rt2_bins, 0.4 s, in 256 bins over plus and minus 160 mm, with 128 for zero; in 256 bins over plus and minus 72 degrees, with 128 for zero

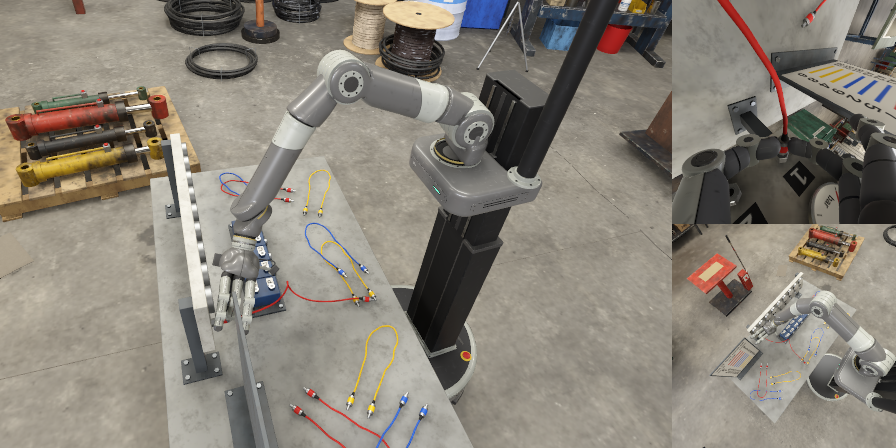R 771 178 1008, 41 63 -66, -1 73 69, 8, tips 0 -17 158, 30 94 176, 0 15 162, -30 94 176. Base. Camera 835 868 1989, -32 -65 -69, -93 37 8

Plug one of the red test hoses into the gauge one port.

0 124 133 125 130 124 120 230 128 126 128 128 140 122 128 131 127 128 139 122 128 128 128
